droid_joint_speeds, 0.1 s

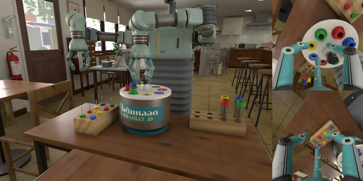R joints 101 71 -88 102 -128 125 68, 439 -440 1008, 0 1 -100, -16 99 1, 56, tips 0 -36 147, 31 18 147, -31 18 147. L joints 101 -2 -98 73 -109 103 -75, 509 -91 979, 0 0 -100, -46 -89 0, 53, tips 0 36 146, 30 -17 146, -29 -16 146. Torso joints 341. Base. Camera 1276 107 1129, -93 -26 -25, -27 96 -1

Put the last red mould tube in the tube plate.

[0.00, 0.01, 0.00, -0.01, 0.00, -0.01, -0.01, 0.60, 0.000, 0.000, 0.000, 0.000, 0.000, 0.000, 0.000, 0.000, 0.000, 0.09, 0.74, 0.00, 0.93, 0.00, -0.04, 0.20, 0.60, 0.000, 0.000, 0.000, 0.000, 0.000, 0.000, 0.000, 0.000, 0.000, 0.000, 0.000, 0.000, 0.00]
